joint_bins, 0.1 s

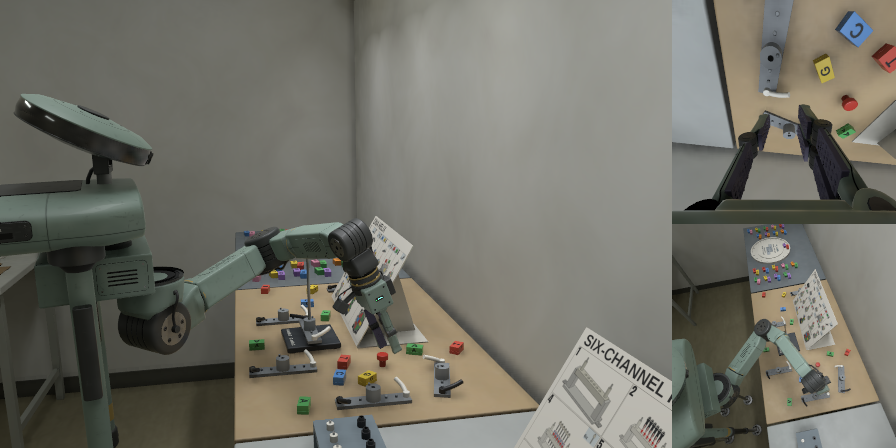R joints -38 102 70 116 91 98 103, 692 -156 975, 35 -1 -94, 3 100 0, 36. Torso joints 614. Base. Camera 153 -1238 1478, 36 91 -20, 93 -37 -2

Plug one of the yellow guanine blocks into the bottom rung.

122 130 133 128 121 130 106 76 128 128 128 128
